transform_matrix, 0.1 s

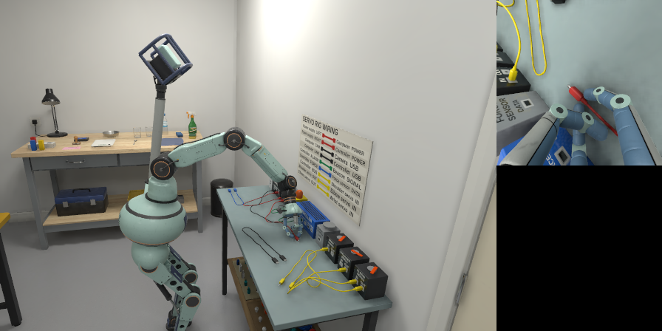R 557 -326 18, -1 -60 -80, 2 80 -60, 25, tips 0 28 102, 15 8 146, -15 8 147. Base. Camera -18 -1521 795, 25 91 -32, 97 -26 3
matrix: -1.000 0.023 -0.005 0.557 0.022 0.798 -0.602 -0.326 -0.010 -0.602 -0.798 0.018; gripper: 0.025; thumb: 0.000 0.028 0.102; index: 0.015 0.008 0.146; middle: -0.015 0.008 0.147
base: 0.000 0.000 0.000

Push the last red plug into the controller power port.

matrix: -1.000 0.023 -0.006 0.557 0.022 0.798 -0.602 -0.326 -0.009 -0.602 -0.799 0.016; gripper: 0.026; index: 0.014 0.010 0.146; middle: -0.015 0.009 0.147
